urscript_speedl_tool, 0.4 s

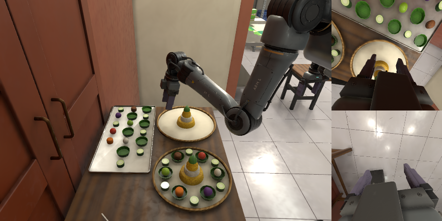R 817 611 1112, 0 100 0, 97 0 24, 94. L 7 530 861, -18 98 -3, -23 -1 97, 59. Base. Camera 1462, 0 55 83, 100 0 0

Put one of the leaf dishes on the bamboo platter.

speedl(in_tool([0.000, 0.000, 0.000, 0.00, 0.00, 0.00]), a=5) # right
rq_move(0) # right
speedl(in_tool([0.162, 0.030, 0.155, 0.09, -0.30, -0.58]), a=5) # left
rq_move(74) # left
set_base([0.000, 0.000, 0.000])
